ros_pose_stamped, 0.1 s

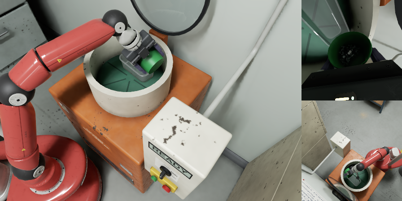R 578 276 861, 52 3 -85, 76 45 48, 86. Camera 509 -278 1474, 6 53 -85, 99 -11 1
pose: {position: {x: 0.5783, y: 0.2761, z: 0.8608}, orientation: {x: 0.503, y: 0.821, z: 0.153, w: 0.223}}
gripper: {position: 0.0858}

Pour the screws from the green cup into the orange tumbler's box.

pose: {position: {x: 0.5762, y: 0.2798, z: 0.8539}, orientation: {x: 0.470, y: 0.828, z: 0.123, w: 0.278}}
gripper: {position: 0.0760}
